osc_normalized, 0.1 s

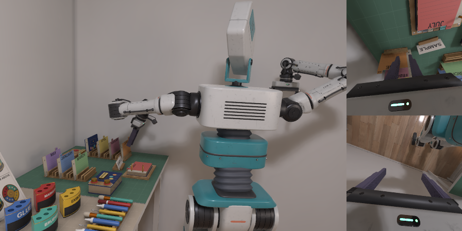R 285 -335 375, 0 0 -100, 0 100 0, 128. L 462 487 111, 9 35 -93, -97 24 0, 31. Base. Camera -1027 360 561, 98 -8 -17, -7 -100 6

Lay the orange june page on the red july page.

[0.000, 0.000, 0.000, 0.000, 0.000, 0.000, -1.00, 0.093, 0.002, 0.026, 0.105, -0.023, -0.003, 0.51, 0.000, 0.000, 0.000]
